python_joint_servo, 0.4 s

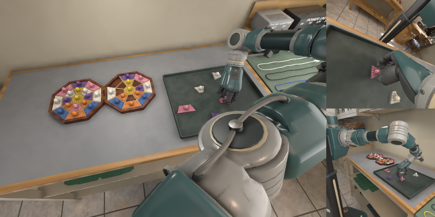R joints 60 111 -90 95 121 -91 -147, 165 -521 841, 1 0 -100, -55 84 0, 24, tips 15 27 125, 24 66 126, 6 66 126, -10 40 66, -21 40 59. Torso joints 637. Base. Head -46 57. Camera 99 -56 1344, 38 -39 -84, -72 -69 0
arm.servo_j([1.054, 1.938, -1.569, 1.663, 2.110, -1.596, -2.562])
arm.gripper.move(0.024)
arm.move_thumb(0.015, 0.027, 0.125)
arm.move_index(0.024, 0.066, 0.126)
arm.move_middle(0.006, 0.066, 0.126)
arm.move_ring(-0.010, 0.040, 0.066)
arm.move_little(-0.021, 0.040, 0.059)
torso.move(0.637)
base.move(0.000, 0.000, 0.000)
head.move(-0.804, 0.999)

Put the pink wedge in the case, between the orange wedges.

arm.servo_j([1.048, 1.923, -1.593, 1.653, 2.109, -1.568, -2.574])
arm.gripper.move(0.006)
arm.move_thumb(0.015, 0.035, 0.124)
arm.move_index(0.024, 0.055, 0.125)
arm.move_middle(0.006, 0.055, 0.125)
arm.move_ring(-0.010, 0.041, 0.066)
head.move(-0.803, 0.998)
